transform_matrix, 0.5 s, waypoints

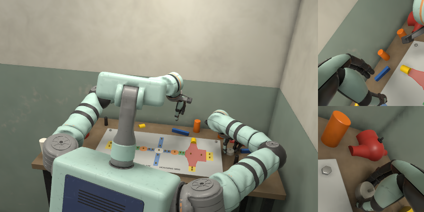R 661 -230 13, 0 0 -100, 71 -71 0, 33, tips 12 12 105, 18 57 106, 4 59 105. L 590 -1 169, 0 0 -100, -100 -1 0, 46, tips 12 -10 105, 17 -68 106, 3 -69 105. Base. Camera -455 -324 760, 83 33 -45, 39 -92 4
right matrix: 0.708 0.706 0.005 0.661 0.706 -0.708 -0.001 -0.230 0.003 0.004 -1.000 0.013; gripper: 0.033; thumb: 0.012 0.012 0.105; index: 0.018 0.057 0.106; middle: 0.004 0.059 0.105
left matrix: 0.007 -1.000 -0.003 0.590 -1.000 -0.007 0.001 -0.001 -0.001 0.003 -1.000 0.169; gripper: 0.046; thumb: 0.012 -0.010 0.105; index: 0.017 -0.068 0.106; middle: 0.003 -0.069 0.105
base: 0.000 0.000 0.000

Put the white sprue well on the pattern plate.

right matrix: 0.668 0.744 0.004 0.655 0.744 -0.668 0.001 -0.217 0.003 0.003 -1.000 0.045; gripper: 0.015; thumb: 0.014 0.030 0.102; index: 0.018 0.048 0.103; middle: 0.004 0.054 0.103
left matrix: -0.144 -0.990 -0.008 0.612 -0.989 0.144 -0.040 0.047 0.040 0.002 -0.999 0.143; gripper: 0.055; thumb: 0.012 -0.005 0.105; index: 0.017 -0.073 0.106; middle: 0.003 -0.074 0.105
